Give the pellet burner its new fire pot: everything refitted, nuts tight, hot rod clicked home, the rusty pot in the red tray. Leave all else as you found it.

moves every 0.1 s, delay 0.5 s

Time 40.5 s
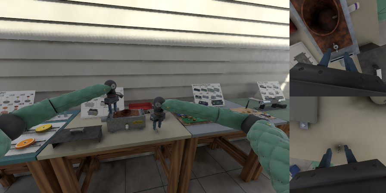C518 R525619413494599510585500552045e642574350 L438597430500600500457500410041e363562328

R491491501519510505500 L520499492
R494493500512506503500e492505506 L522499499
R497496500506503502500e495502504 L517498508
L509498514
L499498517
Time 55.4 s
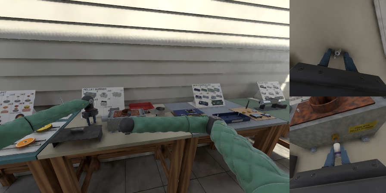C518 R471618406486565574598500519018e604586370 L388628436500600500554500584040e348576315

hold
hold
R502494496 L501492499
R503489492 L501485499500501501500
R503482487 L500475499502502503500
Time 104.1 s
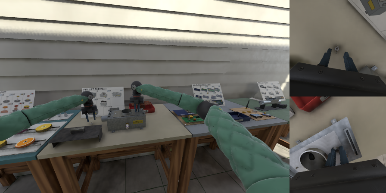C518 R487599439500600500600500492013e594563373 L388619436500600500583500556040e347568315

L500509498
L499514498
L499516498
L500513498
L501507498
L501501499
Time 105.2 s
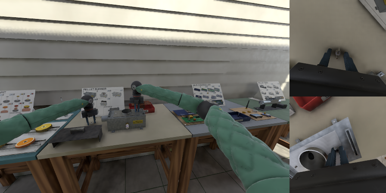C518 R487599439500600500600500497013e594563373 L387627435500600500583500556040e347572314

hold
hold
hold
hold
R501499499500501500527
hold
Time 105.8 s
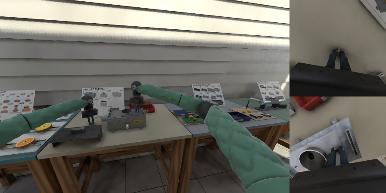C518 R487599439500600500600500497013e594563373 L387627435500600500583500556014e347572314

hold
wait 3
R502494499 L501495499
R502489499 L501490499
R504481498502500500500 L503480499
R509473496504499500500 L507470498500499500500
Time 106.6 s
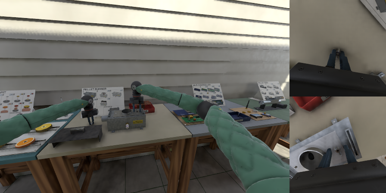C518 R487599439500600500600500496040e594563373 L387627435500600500583500556014e347572314

R521473492510498500500 L517464497500497500500
R536480488517496500500 L528463497500495500500
R547487485523494501500 L538464497500493501500
R549491485527493502500 L542468496500491501500
R547491486528494502500 L541471496500490500500
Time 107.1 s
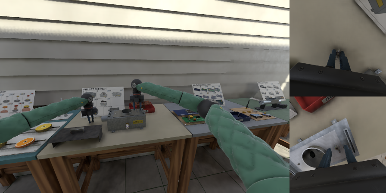C518 R489592439500600503600500497040e596560373 L388620435500600500582500557014e347569314

R546489485528494502500 L543473497500490499500
R543489485525494502500 L544475496499489499500
R540490485521494502500 L545476496500488500500
R531491488517495502500e538508471 L545478496500489500500e525490518
R520493491511497502500 L547481495500490500500
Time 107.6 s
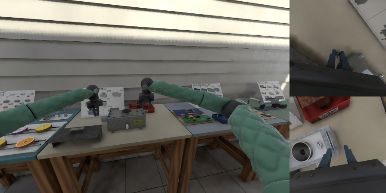C518 R510585432496589545600501507040e627559360 L406603434499600501573500568014e351562319

R509496495505499501500 L542488496500491500500
R503498498502500500500 L538497496500492499500
L526505497500494499500
L513509498
L504507498
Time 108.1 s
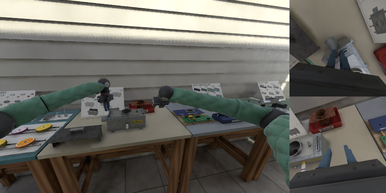C518 R529581426488568573599501516040e652562342 L430591432499600500558500582014e361555327

L500502498
hold
hold
hold
hold
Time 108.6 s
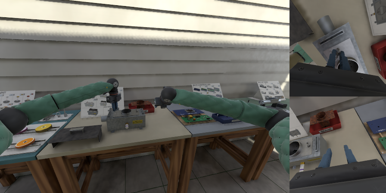C518 R530581425488566574599500516040e653563341 L443593431500600500551500586014e367556331

L499499498
R497498498 L497499498
hold
R498498498 L498498498
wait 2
L500500499
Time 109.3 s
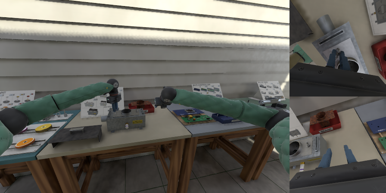C518 R530581425488566574599500516040e653563341 L443594431500600500551500586014e366556331

L500502499
L500503499
L500503499
L500503499500499500500
L500504499
L500504499500500500500
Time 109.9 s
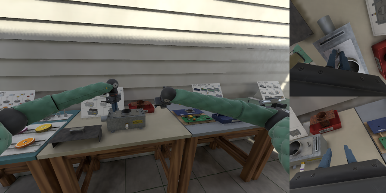C518 R529580425488566574599500516040e653563341 L442594431500600500551500586014e366557331

L499504499
L499503498
L499503498500503500500
L499501499501519500500
L499500499500537500500
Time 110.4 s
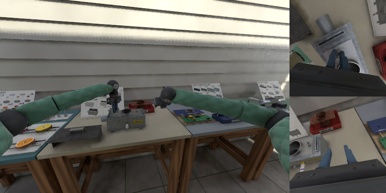C518 R529580425488566574599500516040e653563341 L443597431500600500550500587014e366558331

L499500499500546500500
L499500499500547500500
L499500499500546500500
L500500499500547500500
L500500499500547500500
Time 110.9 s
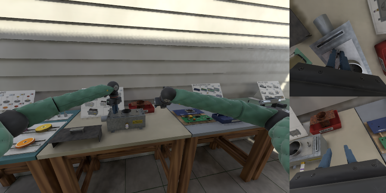C518 R529580425488566574599500516040e653563342 L443598431500600500566500576014e366559331

L500500500500548500500
L500500500500547500500
L500500499500547500500
L501500499500547499500
L501499499500543499500
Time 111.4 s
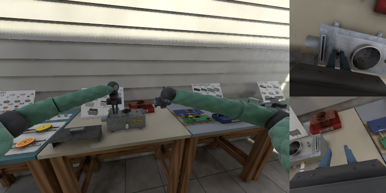C518 R529581425488566574599500516040e653563342 L442598431499600500600501498014e366559331

L501498499500529500500
L501497499
L501495499
L501494499
hold
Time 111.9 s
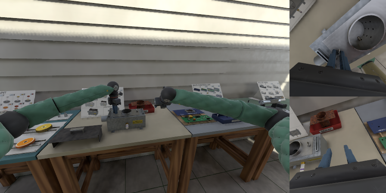C518 R530581426488566574599500516040e653563342 L442598432500600500564500423014e366560331

hold
L499498498500500500500
hold
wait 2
L499499498
hold
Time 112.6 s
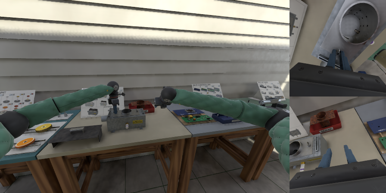C518 R530580425488566574599500516040e653563341 L442598431499600500550500413014e366560331

hold
hold
L499499498500500500526
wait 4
L499498499
L499497500
L499492502
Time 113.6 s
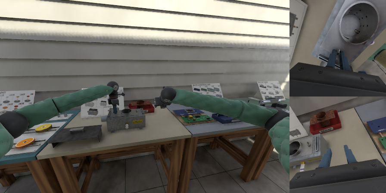C518 R529581425488566574599500516040e653563341 L442598431499600500550500413024e366560331

L496489502500500499500
L488492498500497499500
L480497496500493500500
L480498500501491500500
L483499507501490500500
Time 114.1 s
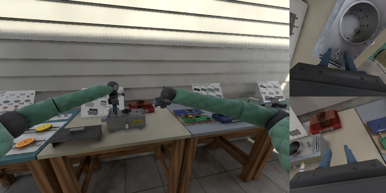C518 R529581425488566574599500516040e653563341 L442597432499600500550500413040e367559331

L492499513500490500500
L499499516500491500500
L507499516500491500500
L513499512500491500500
L517498506501491500500
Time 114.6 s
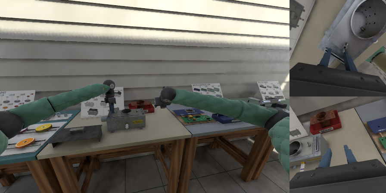C518 R529580425488566574599500516040e653563342 L434595433500600500560500420040e363559329

L516498499501491500500
L513498490500491500500
L509499483500490500500
L502499478500490500500
L494499477500491499500
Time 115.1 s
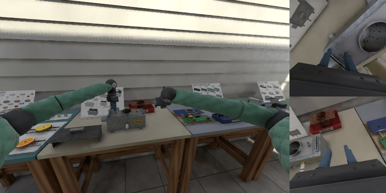C518 R529581425488566574599500516040e653563341 L438596440500600500573500432040e371558334

L487498479500491499500
L481498483500491500500
L480498491500491500500
L482499500499491500500
L486499509499491500500
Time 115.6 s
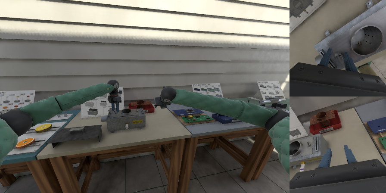C518 R529580425487566574599500516040e653563341 L441596433500600500584500445040e366559331

L491499514500491500500
L499499517501491500500
L506498517501491500500
L512498513500491500500
L514499505500491500500
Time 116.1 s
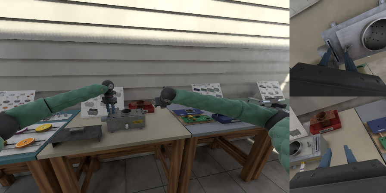C518 R530580425488566574599500516040e653563342 L433596431500600500592500461040e361559328

L516499496501491500500
L514498488501491500500
L510498481500491500500
L504498477500491500500
L497499475500491500500
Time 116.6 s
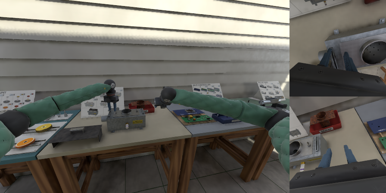C518 R530581425488566574599500516040e653563341 L436596438500600499597500477039e368559332

L491499477500491499500
L485499485499491499500
L483499493499491500500
L483498502500491500500
L486498510500491500500
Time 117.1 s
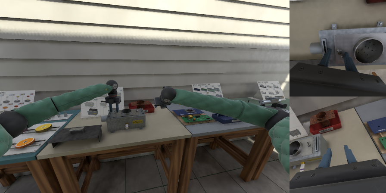C518 R529580425487566574599500516040e653563341 L440596429499600501600501494040e363559329

L491498516500491500500
L498499518500491500500
L504499517500490500500
L510499511501491500500
L515498503501491500500
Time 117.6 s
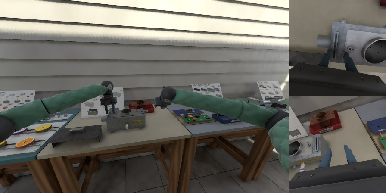C518 R530580425488566574599500516040e653563342 L433596428500600500599500511040e359560326

L516498495501491500500
L516498487500491500500
L514498480500491500500
L508498476500491500500
L501498476500491500500e491502493
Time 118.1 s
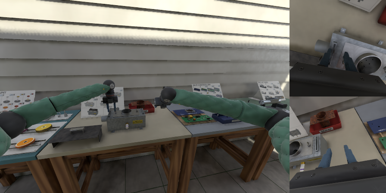C518 R530581425488566574599500516040e653563341 L436596435500600500596500528039e365559330

L492499481500491499500
R498498499 L487499487500491499500
L483499495499491500500
L482499503499491500500
L485499511500491500500
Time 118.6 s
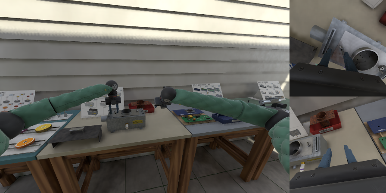C518 R529580425487566574599500516040e653563341 L441596425499600500590501544040e362559328

L489500516500491500500
L496499517500491500500
L504499515500491500500
L512499509501491500500
L516499502501491500500
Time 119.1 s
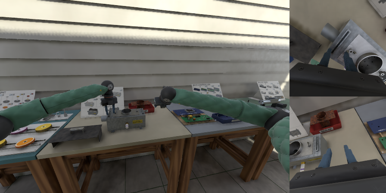C518 R529580426488566574599500516040e653563342 L434595425500600500581500559040e358559325

L518498492501491500500
L516499487500492500500
L511503495500495500500
L507507505
L502505506
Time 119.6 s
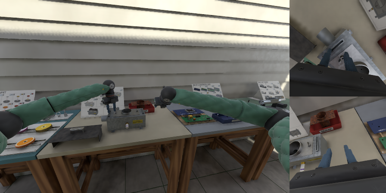C518 R529580425488566574599500516040e653563342 L437596432500600500570500572040e364559329

L500501502
hold
hold
hold
hold
